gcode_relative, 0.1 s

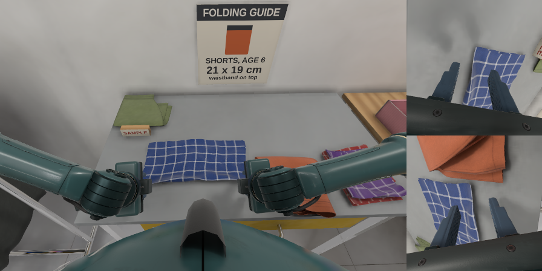R 369 -122 836, 52 3 -86, -85 -9 -52, 43. L 361 165 837, 51 4 -86, 85 8 51, 43. Base. Head 0 48. Camera 108 0 1316, 67 0 -74, 0 -100 0

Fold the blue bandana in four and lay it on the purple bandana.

T1 G91 G1 X2.9 Y0.7 Z7.5 A-0.7 B2.1 C2.8 S69.6
T2 G91 G1 X7.1 Y-0.8 Z8.7 A-0.3 B2.1 C2.6 S69.5
